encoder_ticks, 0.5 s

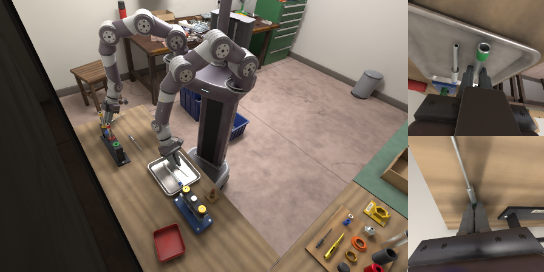R joints 44 65 31 85 -44 -29 -2, 407 -415 778, 48 1 -88, -4 100 -1, 6. L joints -33 57 53 55 -49 39 -21, 395 98 782, 9 51 -86, -99 15 -1, 16. Torso joints 805. Base. Camera 884 521 1625, -62 -36 -70, -57 81 9
2544,2783,2398,3017,1544,1717,2029,6,1674,2700,2647,2678,1491,2489,1813,16,805,0,0,2048

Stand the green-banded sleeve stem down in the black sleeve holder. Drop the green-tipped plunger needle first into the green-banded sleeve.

2566,2678,2273,3196,1193,1681,2339,0,1693,2529,2631,2840,1756,2471,1747,0,805,0,0,2048
